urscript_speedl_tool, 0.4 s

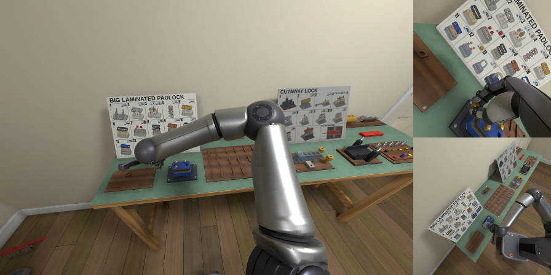R -186 446 360, -1 100 1, -16 -1 99, 5, tips 13 30 105, 21 46 105, 6 47 106, -8 36 47. Base. Head -32 40. Camera 543, 0 64 77, 100 0 0

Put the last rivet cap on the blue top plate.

speedl(in_tool([-0.165, 0.006, 0.011, -0.01, -0.01, 0.07]), a=5)
rq_move(255)
set_thumb([0.000, 0.000, 0.000])
set_index([0.000, 0.000, 0.000])
set_middle([0.000, 0.000, 0.000])
set_ring([0.000, 0.000, 0.000])
set_base([0.000, 0.000, 0.000])
set_head([0.00, 0.00])
